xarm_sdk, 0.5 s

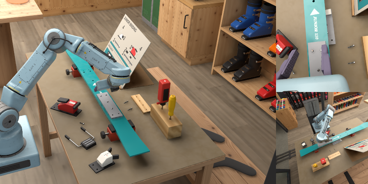R 562 11 124, -4 69 -72, 100 7 0, 58. Base. Camera 36 -1384 1069, 37 75 -55, 91 -41 5
arm.set_servo_cartesian([562.0, 11.1, 123.8, 179.8, -43.7, 94.0])
arm.set_gripper_position(690)
base.move(0.0, 0.0, 0.0)

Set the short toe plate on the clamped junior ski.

arm.set_servo_cartesian([523.0, 67.8, 136.9, 179.4, -34.1, 122.9])
arm.set_gripper_position(466)
base.move(0.0, 0.1, 0.0)
